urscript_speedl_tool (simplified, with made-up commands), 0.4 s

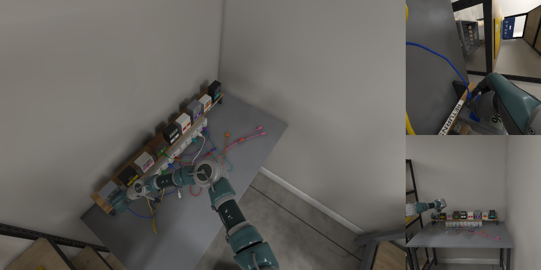R -396 992 274, -56 73 39, -50 8 -86, 0, tips 21 37 124, 16 58 126, 7 45 63, -10 43 56, -22 42 51. Base. Camera 1119, 0 83 55, 100 0 0

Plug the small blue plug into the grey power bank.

speedl(in_tool([-0.002, -0.004, 0.004, -0.17, -0.02, 0.17]), a=5)
rq_move(255)
set_thumb([-0.004, -0.001, -0.001])
set_index([0.000, 0.000, 0.000])
set_middle([0.000, 0.000, 0.000])
set_ring([0.000, 0.000, 0.000])
set_little([0.000, 0.000, 0.000])
set_base([0.000, 0.000, 0.000])
